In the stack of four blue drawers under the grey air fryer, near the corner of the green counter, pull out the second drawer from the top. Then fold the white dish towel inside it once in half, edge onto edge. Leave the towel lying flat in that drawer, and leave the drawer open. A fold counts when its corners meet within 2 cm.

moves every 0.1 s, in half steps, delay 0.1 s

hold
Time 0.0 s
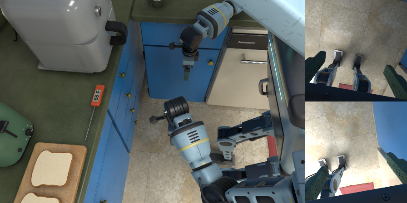C560 R531718415500600500511500599110e593644456 L512721334501600501512499599110e542675264

E500491
E500470
E500449
E500443
E500457
hold
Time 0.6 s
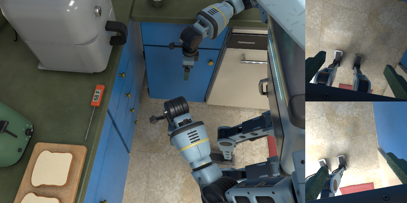C560 R531718415500600500511500599110e593644456 L512721334501600501512499599110e542675264

hold
hold
hold
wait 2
R500498500 L500498500
R496486500501500502500e505496496 L496486500e517496510
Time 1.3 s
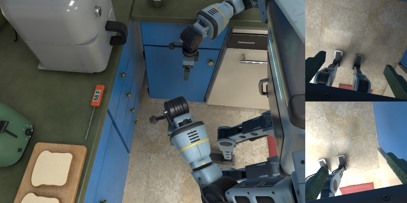C560 R531718415500600500511500599110e593644456 L512721334501600501512499599110e542675264

R492468501e509486490 L494466501501500502500e536482522
R494454501501500502500e511474486 L495454502e544466526
R498456501e515470485 L498458501499500503500e546458526
R504470500e514478483 L506470499498500501500e546462526
R510492498498500496500e513494485 L510492498498500496500e544482525
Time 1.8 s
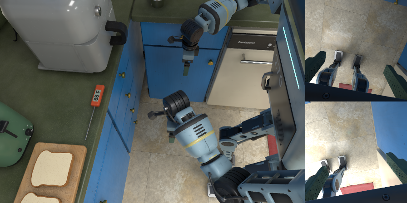C560 R529708415498600500512500599110e596639454 L510711335499600501512499599110e551669269

R510506498e507506490 L510506498e531500517
L506506499
hold
hold
R493496499500500500460 L498496495
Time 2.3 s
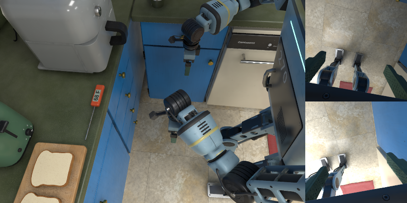C560 R531709415500600499512501599110e598639452 L512711334500600500512500599110e557667272

R456480495502500504460 L496492465
R415466491504500509460 L493486433
R397458488505502511465 L488484418
R396456487505502511500 L490484417
R397456489505500511500 L491482419
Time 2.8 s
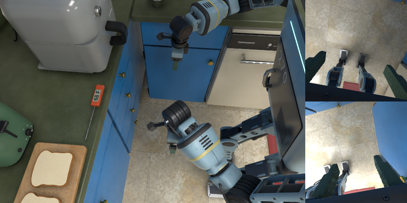C560 R513701413494600502512499599060e588643447 L510708320500600501512499599110e558669263

R399460488505500511500 L490482417
R407474486506500513500 L490482417
R415490485505500517500 L490484423
R427510482503500523500 L495490454
R438526479502500525500 L498496486
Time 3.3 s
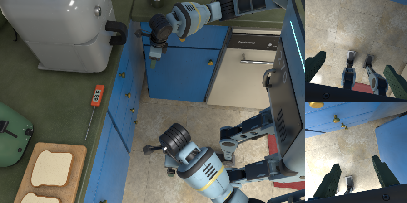C560 R488695409481598506513496599060e569645438 L508704299500600501512499599110e560669247

R451546478502500530500
R461564476502498534500
R471582473503498536500 L500500500
R477590473502498539500
R481594471500498539500
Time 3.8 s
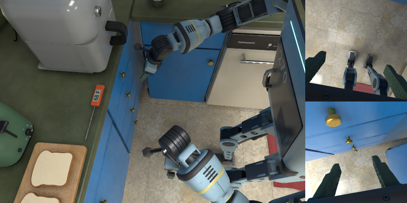C560 R476711402454588508513498599060e570653430 L508704298500600500512500599110e560668246

R484588474501498537500
R493554484501498523500
R501520493e508506494
hold
hold
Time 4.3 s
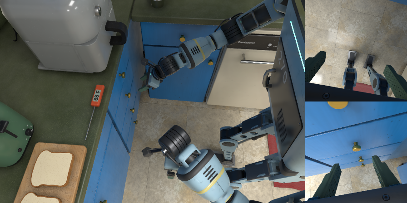C560 R473725398436577508512500599060e576661421 L508703298500600500512500599110e560668246

hold
hold
R504510500e508514492 L504510500501500497500
R508532499499500498500e519544474 L508528499e510528507
R510550498e525570463 L508544499499500498500e512550512
R505550498499500498500e523578462 L502546499e509560516
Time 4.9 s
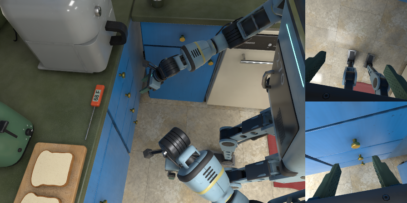C560 R475731398437578507512500599060e578664419 L509708298502600501512499599110e562671246

R494534501501500502500e516572467 L494536501e504558518
R489518500e512562468 L492524501e502550519
R487500501502500504500e509538470 L492506501501500502500e503528516
R492492501e504514479 Le503508512
L497498499499500503500
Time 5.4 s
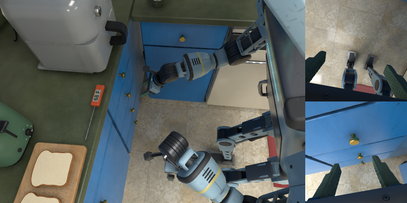C560 R473737398436577508512500599060e582682410 L508715299501600501512499599110e563684251

R502504499
hold
R500502500
R477520502499500498500
R450544505498500495500
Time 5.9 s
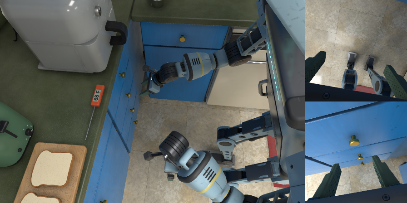C560 R473737398437577508512499599060e582682409 L508715298500600500512500599110e564684251

R435554507499500492500
R435556507499500492500
R446550506
R456544504498500496500
R467538504
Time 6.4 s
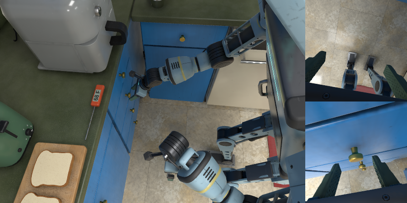C560 R457751399441580507512500599060e561677403 L508715298500600500512500599110e564684251

R474532505
R486522504
R496508500
hold
R502500499500500500460
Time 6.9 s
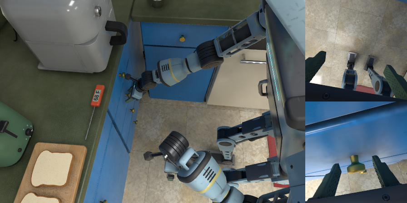C560 R452757400441581506512501599060e549671398 L508715298500600500512500599110e564684251

R500500500500500500460
R501502502502500499460
R500500500500500500461
hold
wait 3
R514500498
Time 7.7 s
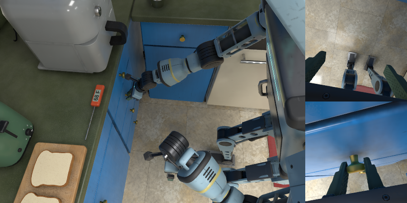C560 R452757400441581507512500599029e549671398 L508715298500600500512500599110e564684251

R531500495
R556502493
R583500490
R601502486499500498500
R601502486
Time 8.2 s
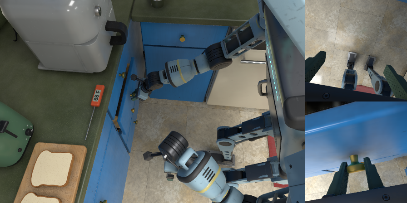C560 R462757399441581507512500599029e563678401 L508715298500600500512499599110e564684251

R607502486
R614502485
R615502484
R615502484e607498514
R613504483
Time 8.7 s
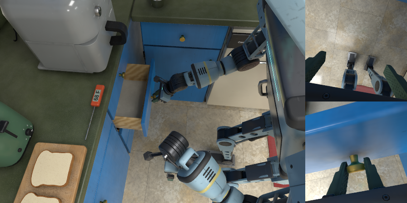C560 R491757396441580508513500599029e594684404 L508715298500600500512499599110e564684251

R615504484
R617504484
R617504484
R613504483
R608504483
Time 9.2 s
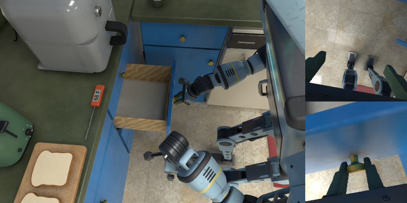C560 R521757392441580508513500599029e621680403 L508715298500600500512499599110e564684251

R598504485
R588504486e562466497
R569504487e546472500
R554504489e535478496
R538504492 L500500500
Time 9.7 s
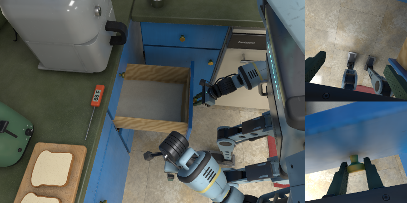C560 R544756390441580508513500599029e640672400 L508715298500600500512499599110e564684251

R527504492
R517504495
hold
hold
hold
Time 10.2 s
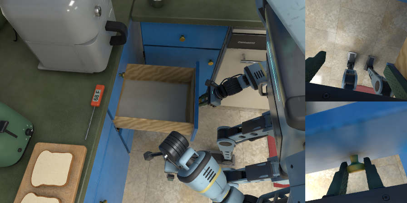C560 R550756389441580508513500599029e644669398 L508715298500600500512500599110e564684251

R505504496499498498530
hold
hold
hold
hold
hold
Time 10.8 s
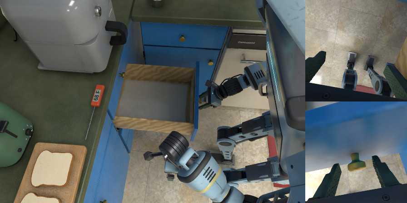C560 R550757388441581507512500599059e644669399 L508715298500600500512500599110e564684251

R511486500
R531462495
R535442496495504498500
R521436497488508497500
R497434499479512496500
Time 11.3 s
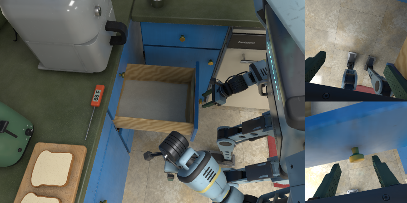C560 R555749388442581506513502599059e650664400 L508715298500600501512499599110e564684251

R480434500473516494500
R472432501470520491500
R470432500468520492500
R468434501470520491500
R465442504472520491500
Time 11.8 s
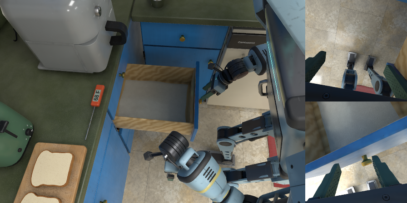C560 R551731388447585494529524593059e650660411 L508715298500600500512499599110e564684251

R460456513477524488500e463522521
R451472524483528486500
R446486530486528484500
R443494534490530482500
R442496536491530480500
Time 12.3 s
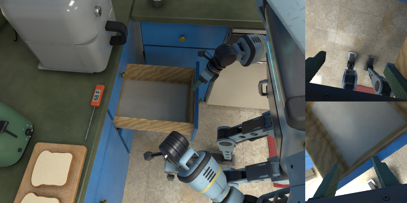C560 R539721392455589488553537577059e638668415 L508715298500600500512500599110e564684251

R442496536491530480500
R442496536491532480500
R443496534489532481500
R446498532492530482500
R448502527492530482500
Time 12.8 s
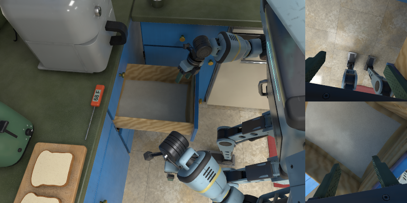C560 R523720402470595491579530554059e615679413 L508715298500600500512500599110e564684251

R456508515495532483500
R468518501497534484500
R477528488501534487500
R481534482503534488500
R482536479503534486500
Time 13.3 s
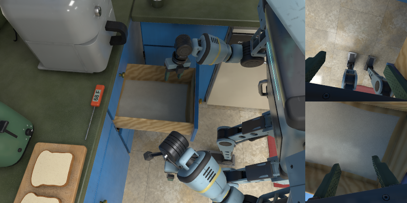C560 R512723405483598494595518526059e597683407 L508715298500600500512500599110e564684251

R482534479501534487500
R481534478501534488500
R484534479503536488500
R486526484502528490500
hold
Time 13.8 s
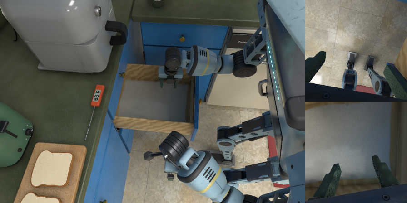C560 R508733399495600500600505494059e587685395 L508715298500600500512500599110e564684251

R499502498
R502500499500500500500
R500500500
R502506499 L502506499
R504522500499500498500e500522480 L504522500501500497500e508522508
